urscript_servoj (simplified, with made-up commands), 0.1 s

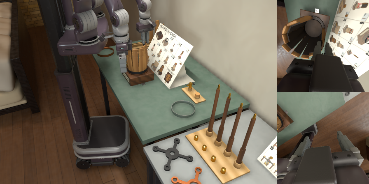R joints 48 4 20 123 0 33 -48, 249 -403 1108, 0 0 -100, 0 -100 0, 94. L joints -31 21 30 98 1 30 141, 377 -3 1033, -1 0 -100, 93 36 -1, 16. Torso joints 830. Base. Camera 299 -1392 1684, 1 80 -60, 100 -4 -4
right: servoj([0.8447, 0.0738, 0.3517, 2.1470, -0.0018, 0.5684, -0.8434])
right: rq_move(0)
left: servoj([-0.5384, 0.3739, 0.5242, 1.7155, 0.0131, 0.5310, 2.4622])
left: rq_move(211)
set_torso([0.830])
set_base([0.000, 0.000, 0.0000])

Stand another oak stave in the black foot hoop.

left: servoj([-0.5385, 0.3735, 0.5240, 1.7158, 0.0121, 0.5313, 2.4630])
left: rq_move(209)
set_base([0.000, 0.000, -0.0001])
